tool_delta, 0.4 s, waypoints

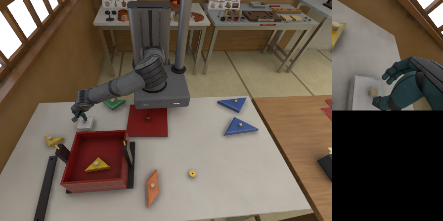R -402 684 510, 0 100 0, -84 0 54, 34, tips 12 16 105, 20 62 105, 5 63 105. Base. Camera 754, 3 77 64, 100 -4 0

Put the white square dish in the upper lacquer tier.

R499499519500500500491t501506500i500496500m500495500 B500500500
